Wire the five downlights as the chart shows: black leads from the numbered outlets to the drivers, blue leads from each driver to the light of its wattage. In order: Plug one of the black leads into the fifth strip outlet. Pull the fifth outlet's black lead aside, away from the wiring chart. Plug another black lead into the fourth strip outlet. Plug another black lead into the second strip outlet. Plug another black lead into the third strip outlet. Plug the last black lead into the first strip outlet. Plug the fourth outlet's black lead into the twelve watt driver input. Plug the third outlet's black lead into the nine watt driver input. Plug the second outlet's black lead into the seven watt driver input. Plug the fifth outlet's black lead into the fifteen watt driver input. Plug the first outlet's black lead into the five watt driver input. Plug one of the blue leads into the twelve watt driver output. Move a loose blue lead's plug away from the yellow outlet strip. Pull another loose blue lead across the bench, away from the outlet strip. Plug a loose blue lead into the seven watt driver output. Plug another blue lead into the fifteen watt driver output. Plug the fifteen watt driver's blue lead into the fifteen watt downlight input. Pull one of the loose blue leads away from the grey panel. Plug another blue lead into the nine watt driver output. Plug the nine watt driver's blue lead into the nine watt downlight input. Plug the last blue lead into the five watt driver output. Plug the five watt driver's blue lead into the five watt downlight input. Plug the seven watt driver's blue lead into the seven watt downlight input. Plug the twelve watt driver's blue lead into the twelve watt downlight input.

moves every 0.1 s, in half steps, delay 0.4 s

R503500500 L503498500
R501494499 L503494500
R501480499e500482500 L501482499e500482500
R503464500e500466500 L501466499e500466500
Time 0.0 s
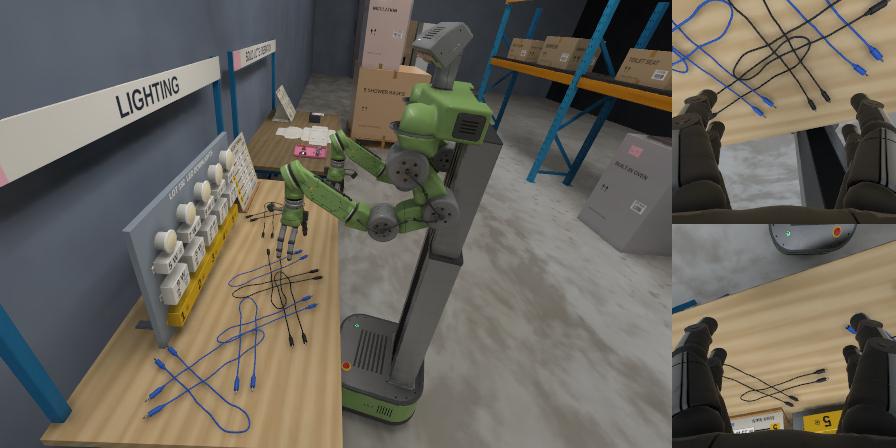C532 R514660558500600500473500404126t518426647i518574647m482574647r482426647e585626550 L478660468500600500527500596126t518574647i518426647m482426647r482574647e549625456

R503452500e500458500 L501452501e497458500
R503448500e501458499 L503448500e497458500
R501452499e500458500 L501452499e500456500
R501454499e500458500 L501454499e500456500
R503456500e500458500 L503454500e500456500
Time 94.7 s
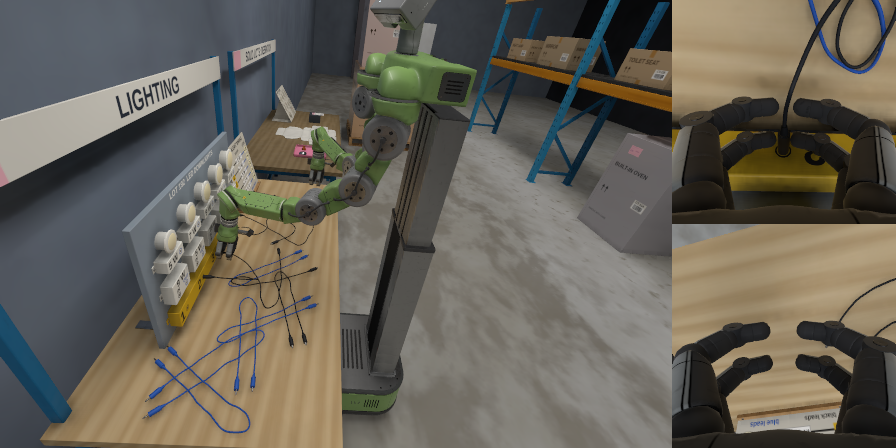C532 R493678624500600500481500402022t518481631i518519631m482519631r482480631e535623559 L413697490486599500501500400020t518518631i518483630m482482631r482518631e495623467

L509486498i500501500
L528484498500496500500
L551484499500492500500
L577482498499488499500
L598478492500484497500
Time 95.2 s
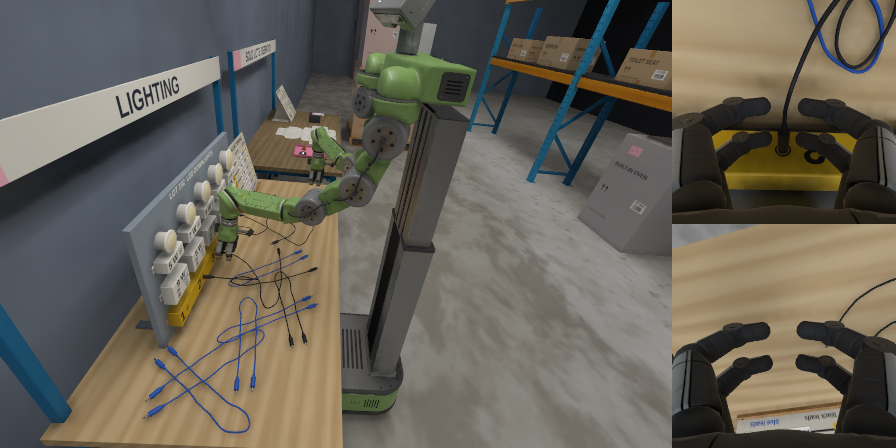C532 R493678624500600500481500402022t518481631i518519631m482519631r482480631e535623559 L413696490485599500501500400023t518519631i518480630m482481631r482520631e495623467

L603480476500474497500
L597482458500466497500e582520468
L581488434502456496500e572518466
L566494415503450494500
L555498406502446493500
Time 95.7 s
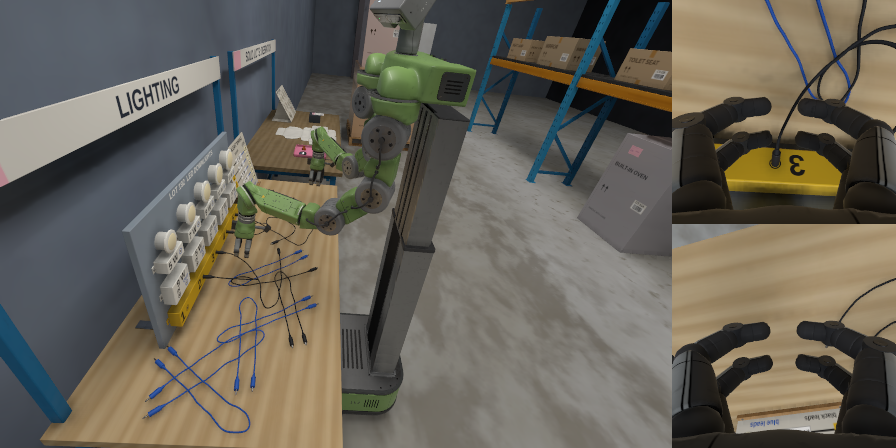C532 R493678624500600500481500402022t518481631i518519631m482519631r482480631e535623559 L432691489486599498512500401022t518519631i518481630m482481631r482519631e510628463

L550498403502444493500
L546498399502444496500
L541498397502444496500
L532498395502442496500
L520498392503442497500
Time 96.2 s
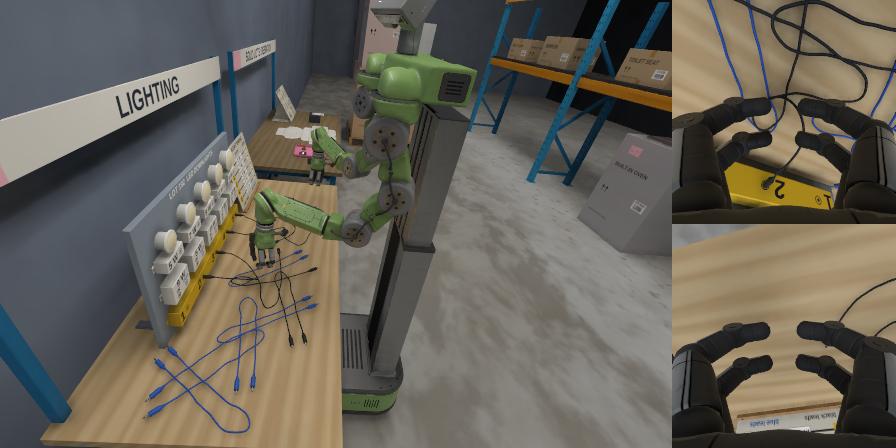C532 R493678624500600500481500402022t518481631i518519631m482519631r482480631e535623560 L451689469491599495554501416022t518519631i518481630m482481631r482519631e530632455

L519498390503444497500
L526498392500448497500
L533498394501450499500
L541498397501450499500
L551498402501450499500
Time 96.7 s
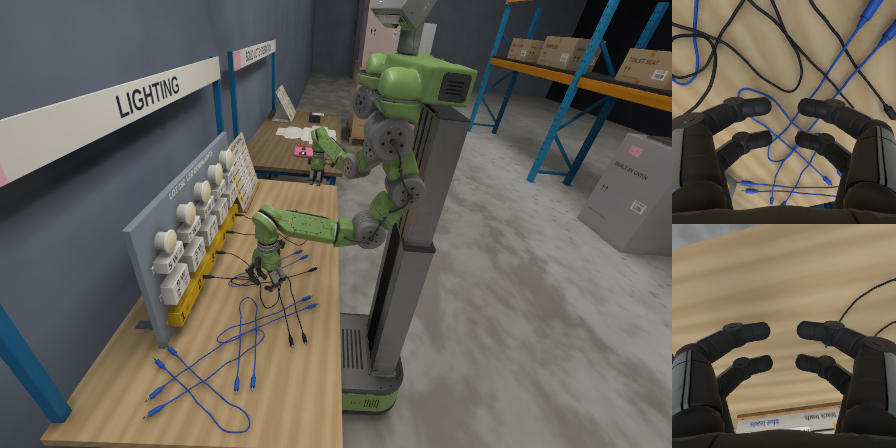C532 R493678624500600500481500402022t518481631i518519631m482519631r482480631e535623560 L459688441496600496589501454022t518519631i518481630m482481631r482519631e538631453

L558498406501450499500
L560498421501456499500
L561498439500462500500
L544498457500470500500
L527500470500480500500e499506499
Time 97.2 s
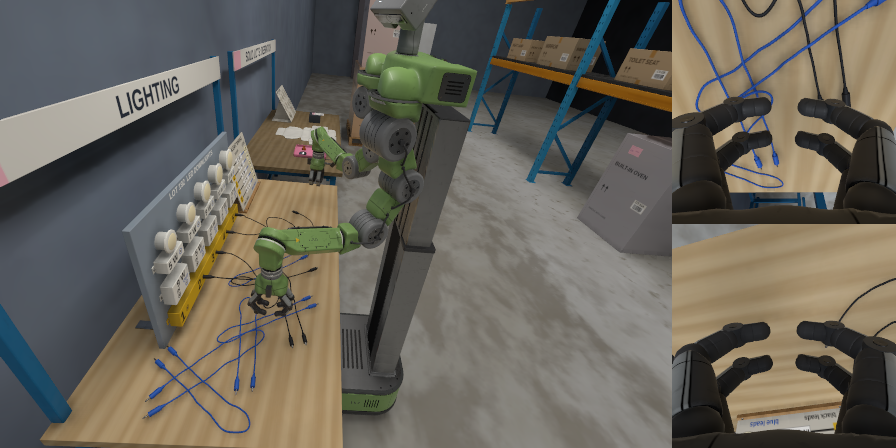C532 R493678624500600500481500402022t518481631i518519631m482519631r482480631e535623560 L470688413499600499600501500022t518519631i518481630m482481631r482519631e538630452

L514500482500490500500
hold
hold
hold
hold
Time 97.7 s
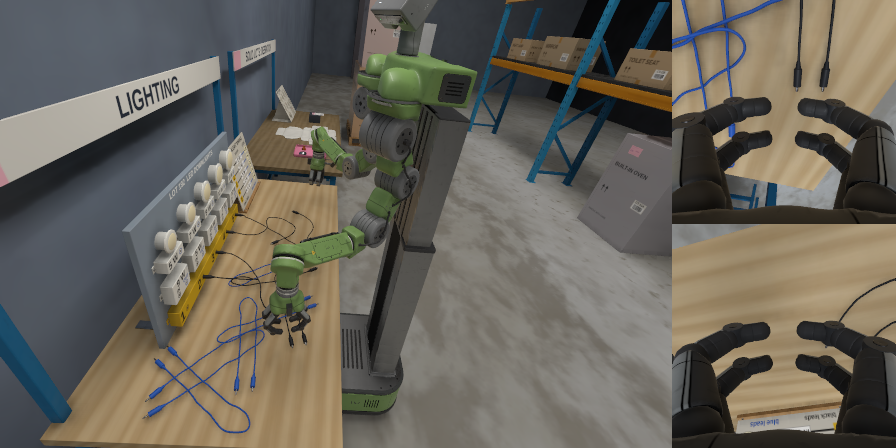C532 R493678624500600500481500402022t518481631i518519631m482519631r482480631e535623560 L482688400499600500596501528022t518519631i518481630m482481631r482519631e539630452

hold
L503500500
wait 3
B500497500
B500486501
B500474503
B500467504
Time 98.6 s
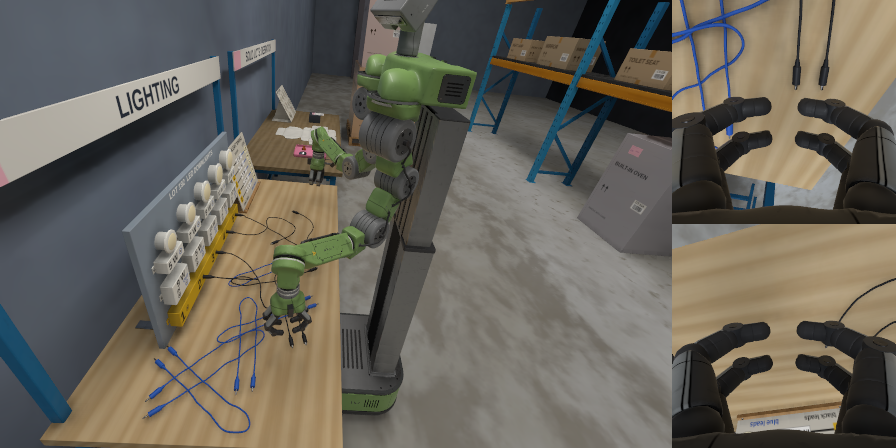C532 R493678624500600500481500402022t518481631i518519631m482519631r482480631e535623560 L482687400499600500596501528022t518519631i518481630m482481631r482519631e539630452

B500471503
L501496507 B500483501
hold
hold
hold
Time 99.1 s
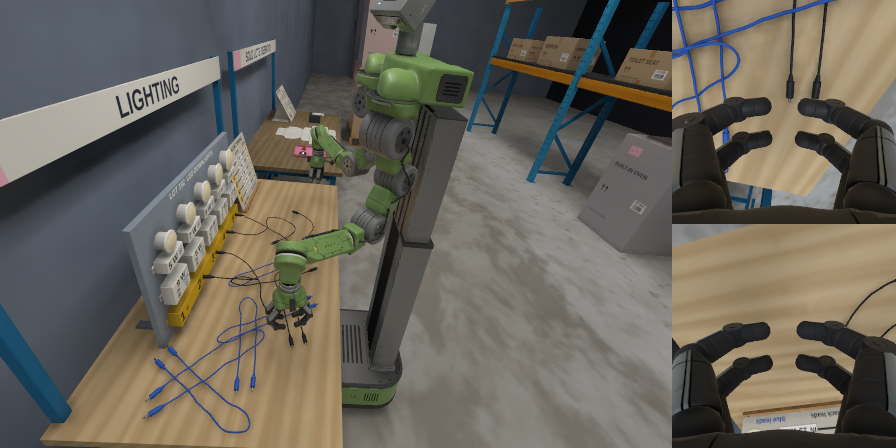C532 R492677632500600500482500402022t518481631i518519631m482519631r482480631e534623569 L483688408499600500596501529022t518519631i518481630m482481631r482519631e539630462

hold
hold
hold
hold
hold
